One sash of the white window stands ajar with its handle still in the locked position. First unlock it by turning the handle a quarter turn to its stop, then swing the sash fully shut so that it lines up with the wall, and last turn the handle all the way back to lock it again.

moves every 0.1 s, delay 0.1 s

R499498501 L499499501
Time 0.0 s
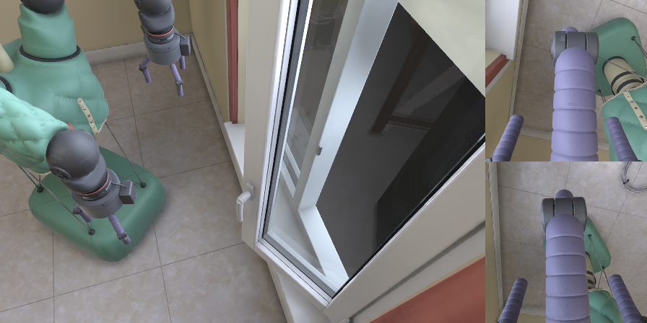C556 R436677328500600500453500412102e360580356 L455671425500600500453500412102e408565485

R499500501 L499501501
R499506501e502509499 L499506501e502509498
R499514501e502518499 L499514501e502517498
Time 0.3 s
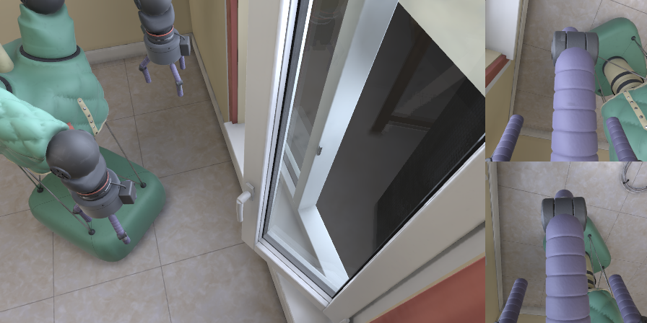C556 R436677328500600500453500412102e360580356 L455671425500600500453500412102e408565485

R499524500e502527499 L499523500e502526498
R500531500e503532499 L499531500e503531498
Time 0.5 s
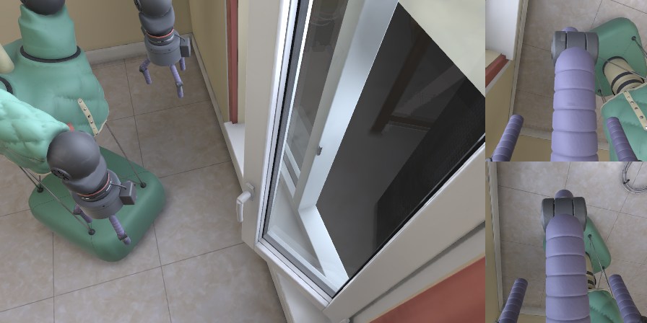C556 R436679328500600500453500412102e360582356 L455673425500600500453500412102e408567484

R500534500e503534499 L499534500e503533497
R499531501e503532499 L500531501e503531498
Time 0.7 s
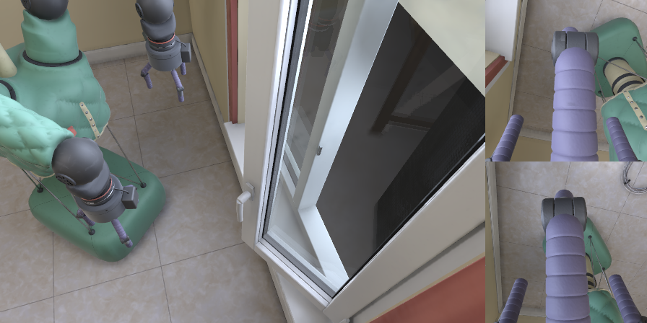C556 R436683328500600500453500412102e360586356 L455677425500600500453500412102e408571484

R499528501e502530499 L500528501e502530498
R499526501e502529499 L500526501e502529499
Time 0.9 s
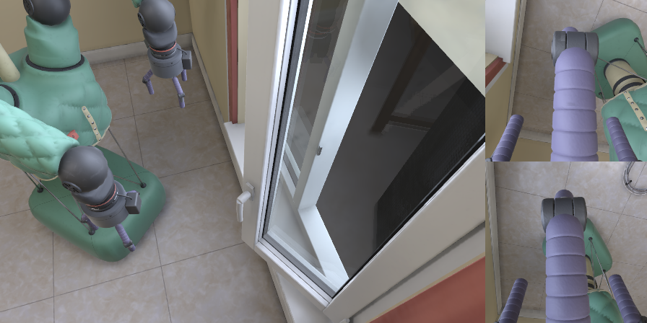C556 R436690328500600500453500412102e361593356 L455684425500600500453500412102e408578484

R499527501e502531499 L499528501e502530498
R499529501e502532499 L499529500e502530498
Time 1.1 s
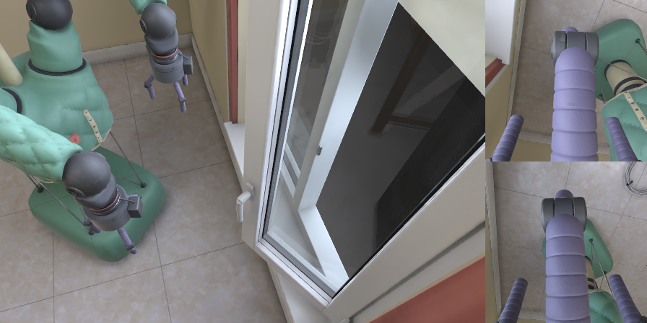C556 R436693328500600500453500412102e361595355 L455687425500600500453500412102e408580484

R499528500e502532500 L499528500e502530498
R499526500e502529499 L499526500e502529499
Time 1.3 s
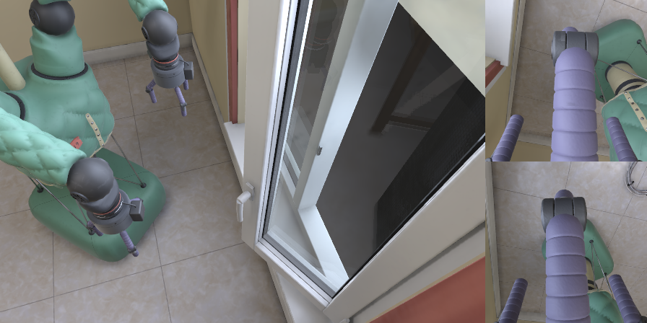C556 R436698328500600500453500412102e361600355 L455692425500600500453500412102e409585484

R499525500e501530500 L499525501e501529499
R499522501e501528500 L499522501e500528500
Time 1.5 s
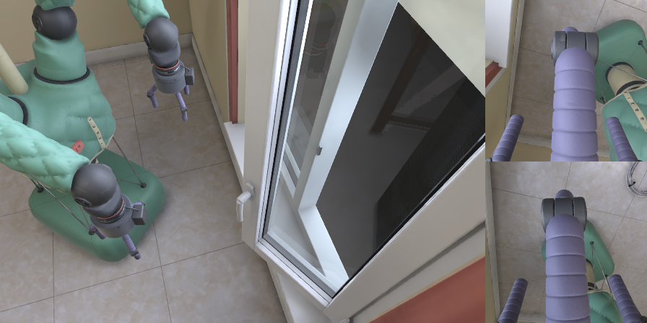C556 R436702328500600500453500412102e361604355 L455696425500600500453500412102e409589484

R500516501e500524501 L499516501e499524500
hold
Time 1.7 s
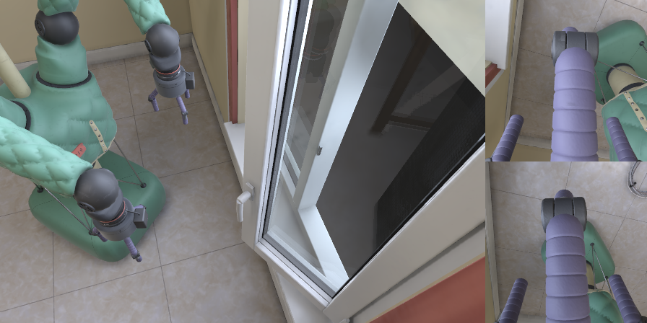C556 R436706328500600500453500412102e361609356 L455700425500600500453500412102e408593484

hold
hold
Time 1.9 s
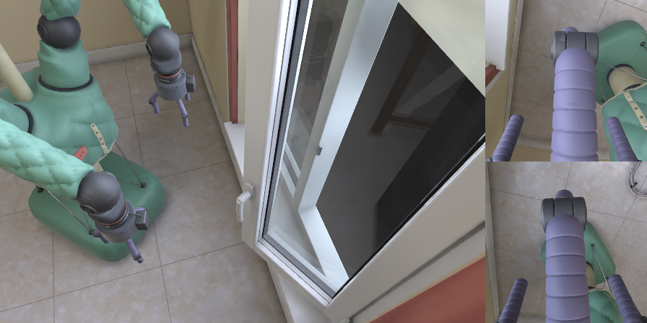C556 R436708328500600500453500412102e360611356 L455702425500600500453500412102e408596485

hold
R508500505507504498500
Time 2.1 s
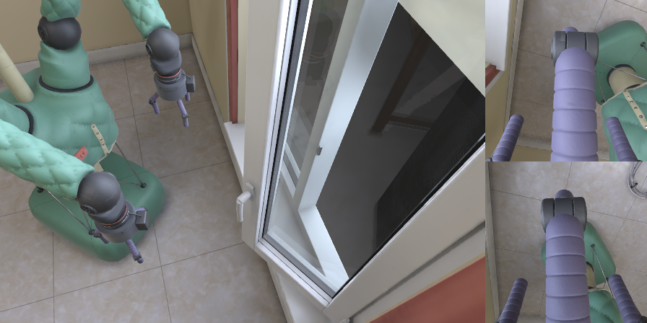C556 R436708328500600500453500412102e360612356 L455702425500600500453500412102e408597485

R517501508513508495500
R525501511519511493500
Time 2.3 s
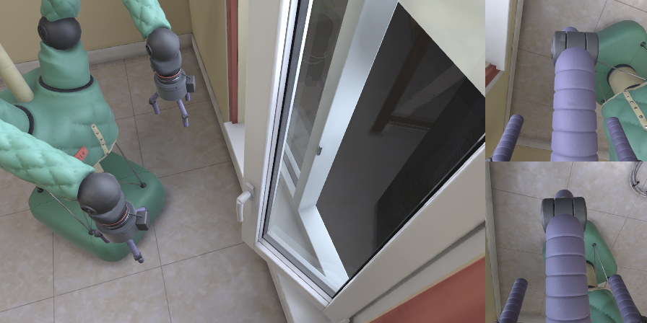C556 R437708329501600503451503413102e361612356 L455702425500600500453500412102e408597485

R529501512521512492500
R530499513522512491500
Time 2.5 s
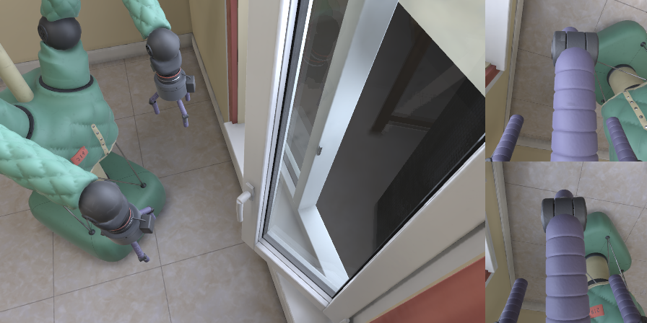C556 R441709330505599513446513417102e362614354 L455702425500600500453500412102e408597485

R530499513523513491500
R530499513523513491500
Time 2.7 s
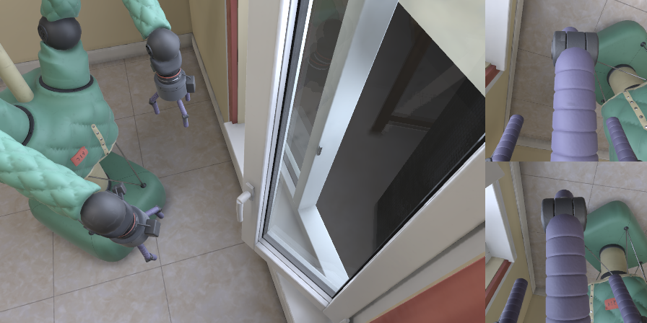C556 R446709332510597523442525422102e364617352 L455702425500600500453500412102e408597485

R531499512523513491500
R531499512523513490500
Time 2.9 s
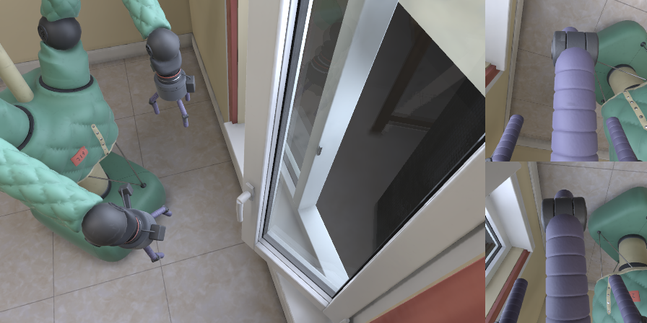C556 R450709334516593534438537430102e366620350 L455702425500600500453500412102e408597485

R531499512523513490500
R530499512523513490500
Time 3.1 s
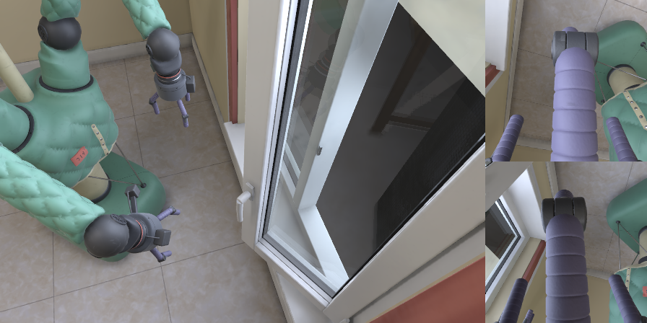C556 R455709336523587544436547440102e368624348 L455702425500600500453500412102e408597485

R530498512523513491500
R530498512523513491500
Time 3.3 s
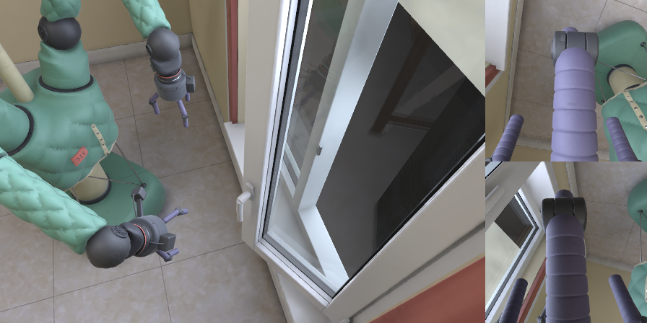C556 R460709338531580552435557450102e369627346 L455702425500600500453500412102e408597485

R531498512523513491500
R531498512523513491500
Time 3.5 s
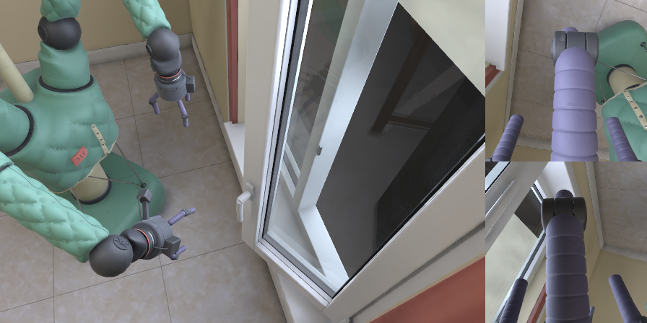C556 R465709339538572559434565462102e371631345 L455702425500600500453500412102e408597485

R531498511523513491500
R530498511523513491500
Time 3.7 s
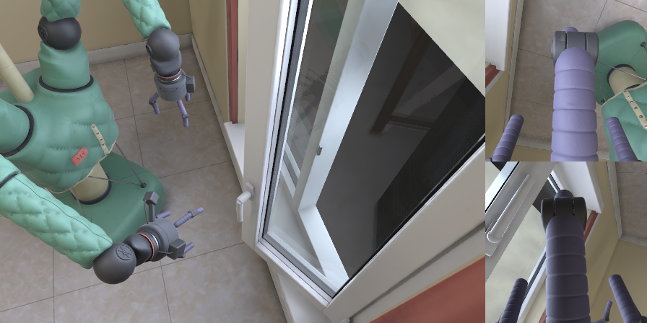C556 R469709341545562564435572475102e372635343 L455702425500600500453500412102e408597485

R530498510522513491500
R530498511522513491500
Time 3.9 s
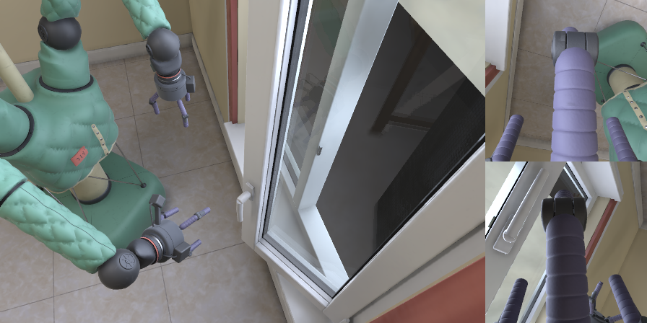C556 R474709343552552568438577488102e374638342 L455702425500600500453500412102e408597485

R529498510521512491500
R521497507516509493500
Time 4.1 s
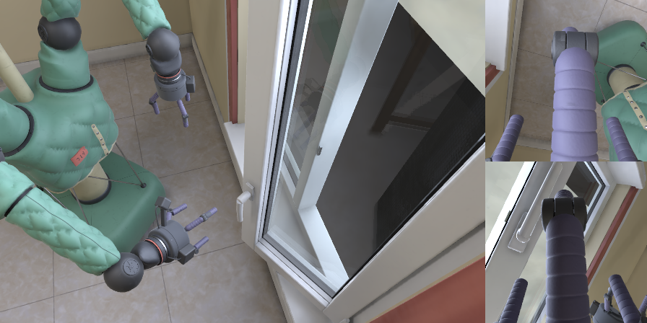C556 R479709344559542569441581502102e375642342 L455702425500600500453500412102e408597485

R512498504510506496500
hold
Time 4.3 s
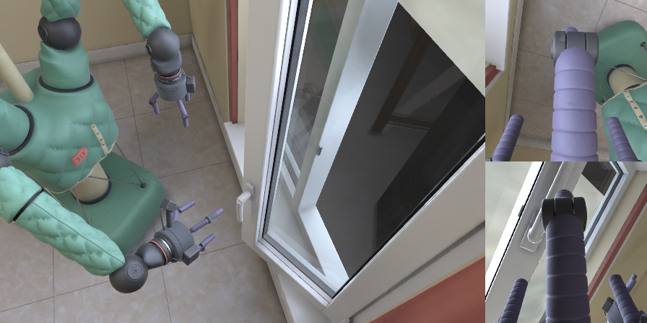C556 R483709345563533570444582512102e377646341 L455702425500600500453500412102e408597485

hold
hold
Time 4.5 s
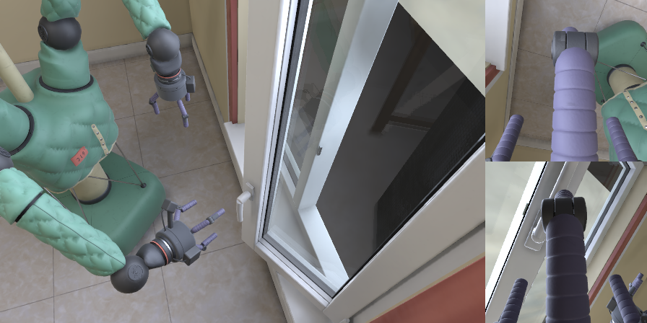C556 R483709346565531570445582515102e377647341 L455702425500600500453500412102e408597485

hold
hold
hold
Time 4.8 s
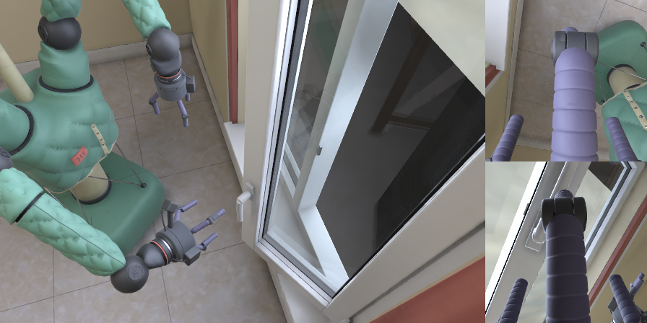C556 R483709346565531569445582515102e377647341 L455702425500600500453500412102e408597485

R499497501
R498497502
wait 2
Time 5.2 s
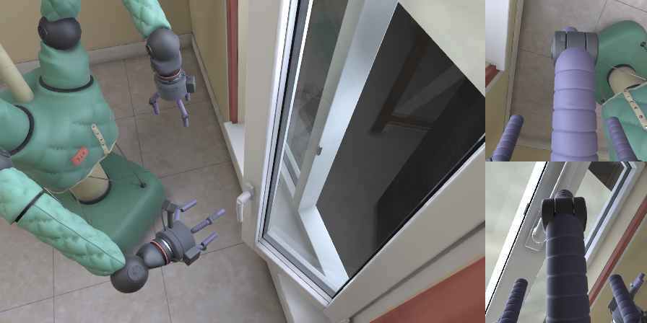C556 R483709346565531569445582515102e377646341 L455702425500600500453500412102e408597485

hold
hold
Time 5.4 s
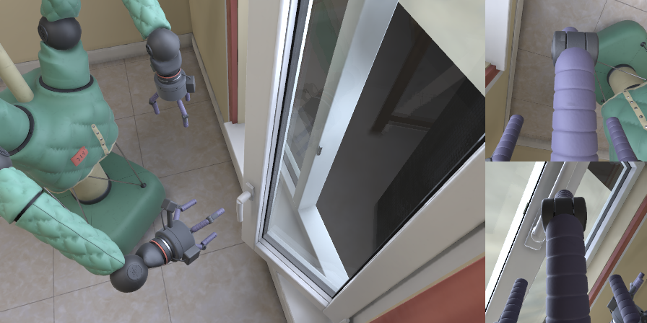C556 R483709346565531569445582515102e377646341 L455702425500600500453500412102e408597485

R512514501500500500490
R526529502500500500474
R538543507
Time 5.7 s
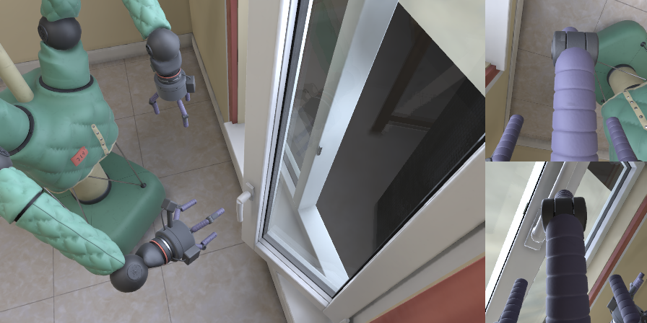C556 R483709346565531569445582515102e377647341 L455702425500600500453500412102e408597485

R542546513500500499460
R540541520
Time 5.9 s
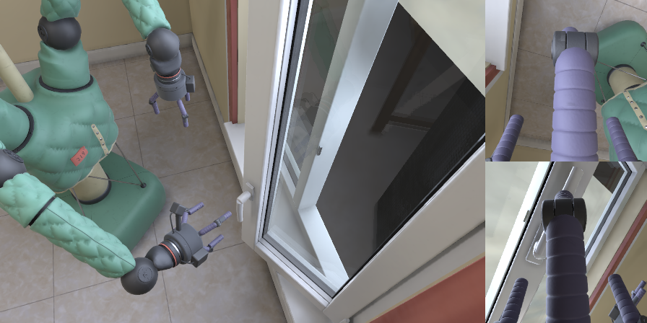C556 R489715346565531570445582515097e382655342 L455702425500600500453500412102e408597485

R536534525499501499468
R528523525 L499499501
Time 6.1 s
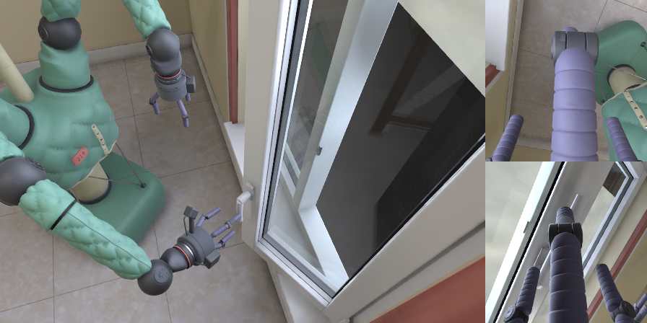C556 R495722348564531570445582515064e387664344 L455703425500600500453500412102e408597485

R520514521
R511506514
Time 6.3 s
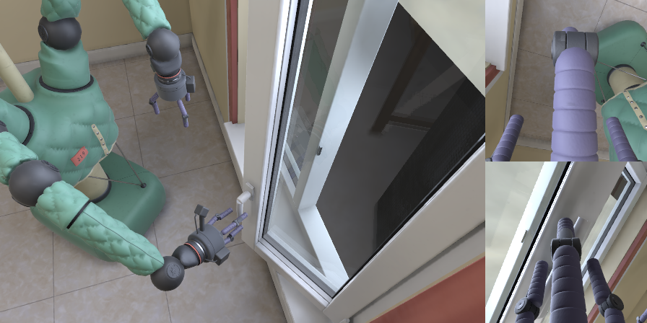C556 R500727352565531570445582514050e391671347 L455702425500600500453500412102e408597485

hold
R501500503500500500500
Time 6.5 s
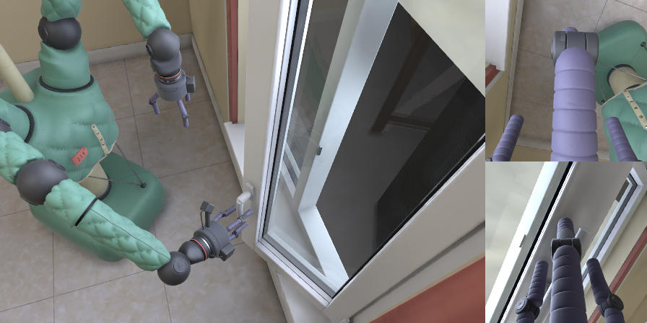C556 R503729355565531569445583514050e392672349 L455703425500600500453500412102e408597485

R500499502500500500460
R499498501500500500460
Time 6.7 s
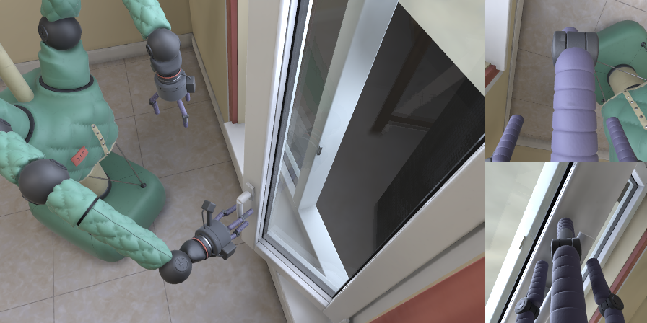C556 R503729355565531569445583514050e393673349 L455703425500600500453500412102e408597485

R499498501500500500460
R499498501500500500460
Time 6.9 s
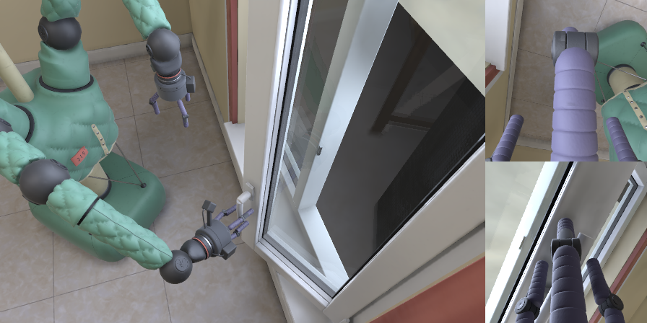C556 R504729356565531569445582514047e393673350 L455703425500600500453500412102e408597485

R499498501500500500467
hold
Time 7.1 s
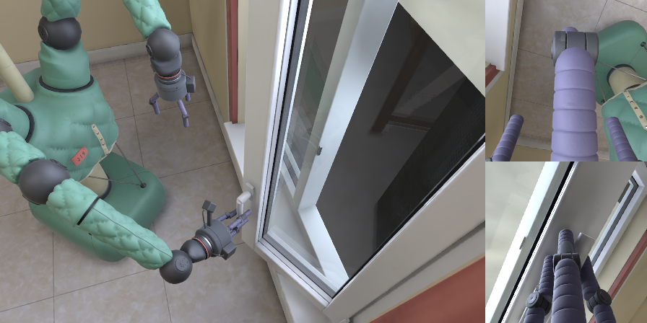C556 R504729356565531569445582514026e393673350 L455703425500600500453500412102e408597485

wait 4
R504497496495500494500
R509496491489500488500
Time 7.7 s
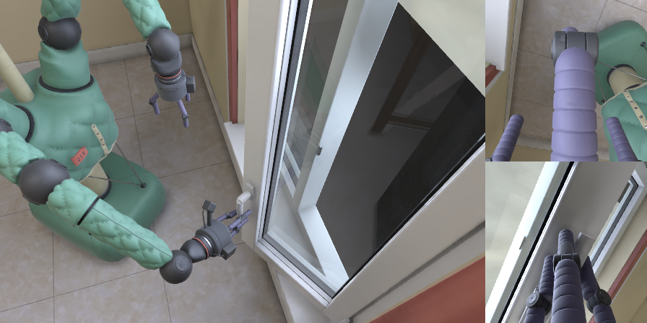C556 R504729356565531569445582514026e393673350 L455703425500600500453500412102e408597485

R514494486483500482500
R519492481479501478500
